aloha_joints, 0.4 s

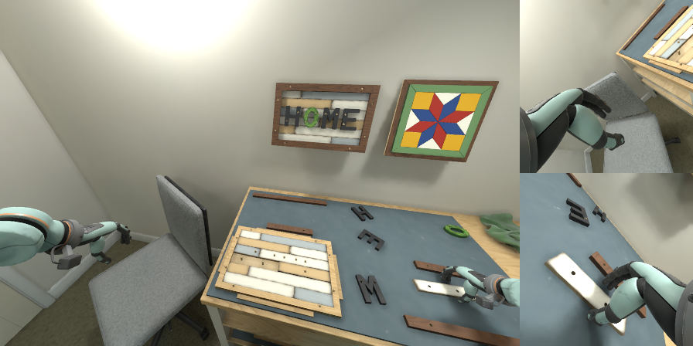R joints -5 55 15 84 76 -60 10, 400 -595 29, 2 0 -100, 98 -18 2, 49, tips 13 8 105, 18 70 106, 3 69 105. L joints 86 110 -96 129 81 -42 52, 412 369 208, 0 1 -100, -98 18 0, 41, tips 13 -12 105, 18 -66 105, 3 -66 106. Torso joints 273. Base. Head 0 27. Camera 134 -1 622, 84 0 -54, 0 -100 0
[1.502, 1.919, -1.669, 2.251, 1.411, -0.737, 0.900, 0.51, 0.013, -0.012, 0.105, 0.018, -0.066, 0.105, 0.003, -0.066, 0.106, -0.086, 0.966, 0.270, 1.469, 1.331, -1.054, 0.178, 0.60, 0.013, 0.008, 0.105, 0.018, 0.070, 0.106, 0.003, 0.069, 0.105, 0.273, 0.000, 0.000, 0.000, -0.001, 0.475]

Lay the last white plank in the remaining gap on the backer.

[1.502, 1.920, -1.669, 2.251, 1.411, -0.737, 0.900, 0.52, 0.013, -0.012, 0.105, 0.018, -0.067, 0.105, 0.003, -0.066, 0.106, -0.082, 0.955, 0.263, 1.455, 1.321, -1.039, 0.162, 0.44, 0.013, 0.015, 0.105, 0.018, 0.062, 0.106, 0.003, 0.061, 0.105, 0.273, 0.000, 0.000, 0.000, -0.001, 0.476]
